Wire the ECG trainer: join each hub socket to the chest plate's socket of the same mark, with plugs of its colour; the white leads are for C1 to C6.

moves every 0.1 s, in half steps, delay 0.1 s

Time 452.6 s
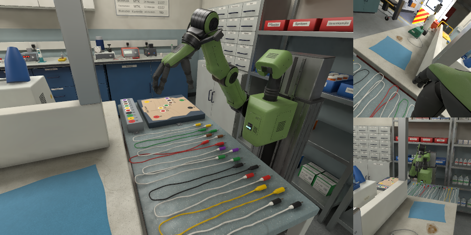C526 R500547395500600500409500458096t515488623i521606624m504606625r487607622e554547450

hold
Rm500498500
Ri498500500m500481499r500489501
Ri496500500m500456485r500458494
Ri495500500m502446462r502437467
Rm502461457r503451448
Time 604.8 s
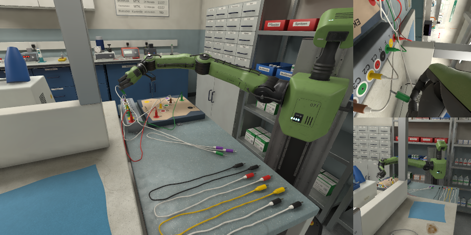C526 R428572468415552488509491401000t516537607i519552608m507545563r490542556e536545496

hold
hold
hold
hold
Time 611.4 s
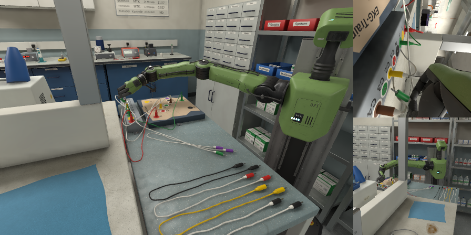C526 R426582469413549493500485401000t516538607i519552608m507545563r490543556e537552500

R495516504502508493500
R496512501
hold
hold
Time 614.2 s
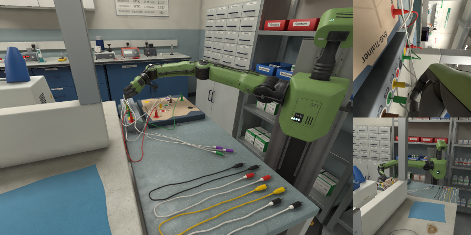C526 R433583469419554479516486402000t514538607i519552608m507545563r490543556e537553500

hold
hold
hold
hold
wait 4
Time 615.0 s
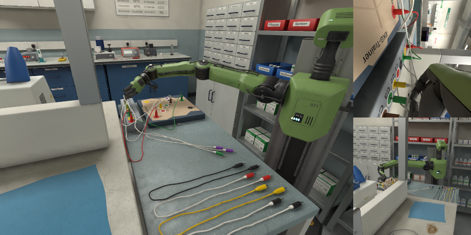C526 R433583469419554479516486402000t514538607i519551608m507545563r490543556e537553500

R500508500501500502500
R500512500499498504500
R500516500
R498520501500500500500
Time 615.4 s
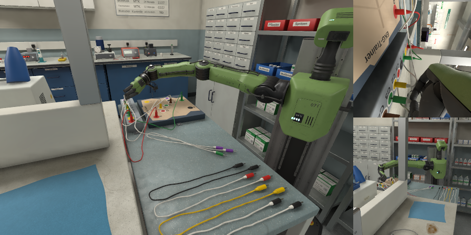C526 R433584469418552478517486402000t514539607i519551608m507545563r490543556e537554501

R496524501500502500500
R496528501
hold
R496526501
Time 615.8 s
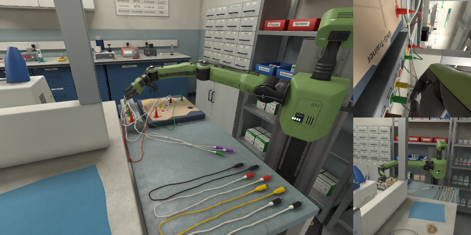C526 R433584469417552479516486402000t513539606i519551608m507545563r490543556e538555501

hold
hold
hold
hold
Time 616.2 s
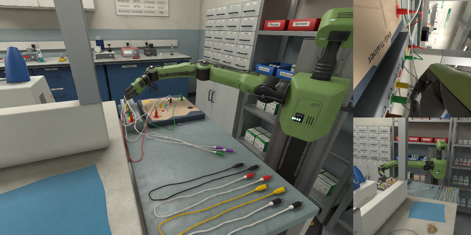C526 R433585469417552479516486402000t513539606i519551608m507545563r490543556e538555501

hold
hold
R498504501
R498492501499498498500e499492498
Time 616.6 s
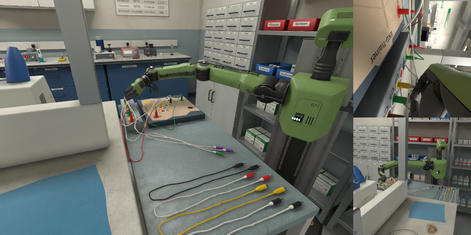C526 R433585469417552479516486402000t513539606i519551608m507545563r490543556e538555501

R498488501e499498496
R500486500
R500484500
hold
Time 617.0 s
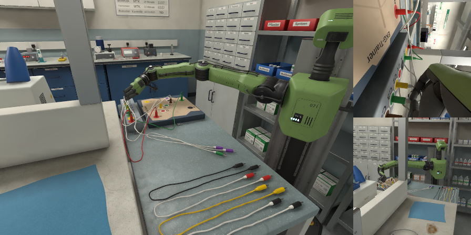C526 R433585468418553478517485403000t514539606i520550608m507545563r490543556e537554501

Ri503487490
Rt505515491
R502498499500500500500
hold
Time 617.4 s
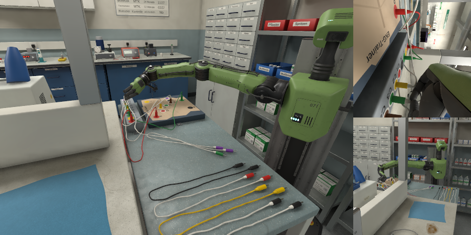C526 R433584468418553478517485403000t514539606i519550608m507545563r490543556e537554501

R502496499
hold
R502498499500500500500
hold
hold
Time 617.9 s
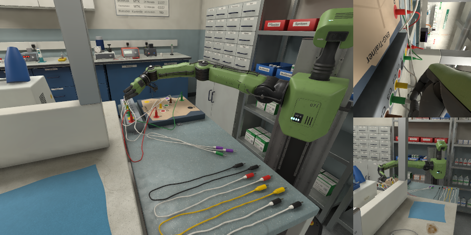C526 R433585468418553478517485403000t514539606i519550608m507545563r490543556e538554501

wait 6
Rt505513492i502488491
Rt504506496i501497496m499500503r500498503
Rt504497499i499507499m499498508r500499505
Rt503493501i498511500m500499507r500497507
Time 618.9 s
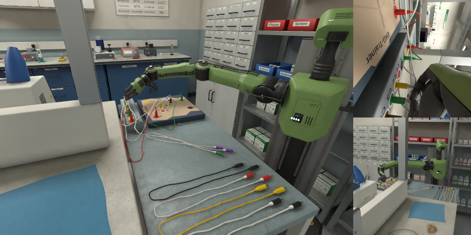C526 R433584468418553477517484403000t514539606i520551608m507545564r490543557e538554501

Rt504492501i498511501r500498507
Ri498509501m500500502r500499505
Rt500498500i499504500m500500502
Rt499500500i500499500m500500502
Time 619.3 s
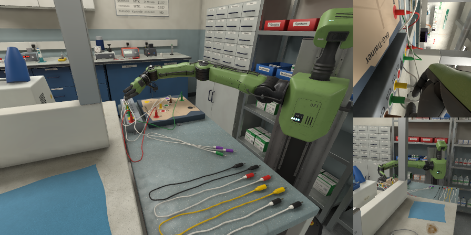C526 R433584468418553478517485403006t518532607i518563608m507543571r490540565e538554501

Rm500500502
Rt500501500m500500502
R508492499499494498500
R528472501498484492500
R543458496494478483500
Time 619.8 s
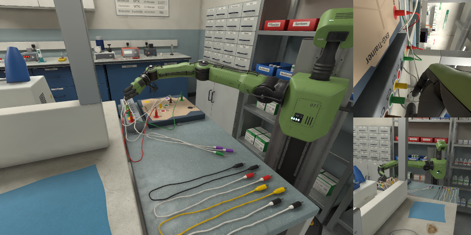C526 R434584468419553476518484403005t517532607i518562608m507543574r490540566e537554501

R553458481490478476500
R556468465488480470500
R555474455489480466500
R557478448493482465500
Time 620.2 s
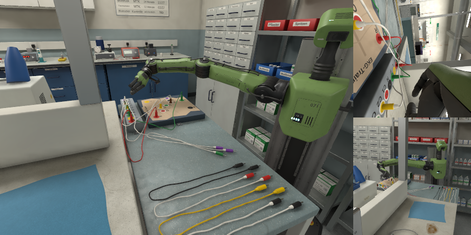C526 R443577465430561463529476407005t518532607i518562608m507543574r490540566e537550500

R557480443495482464500
R557484442495484464500
R558488439496486463500
R559490436500488462500
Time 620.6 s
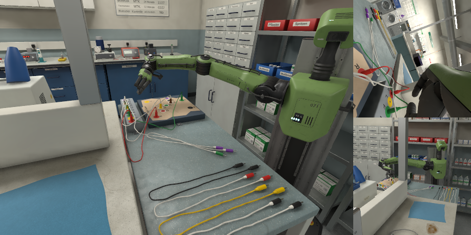C526 R457573452456575451532462413005t518532607i518562608m507543574r490540566e538545498

R561492434502488461500
R562492431505490463500
R564494431507492462500
R565496428509496463500
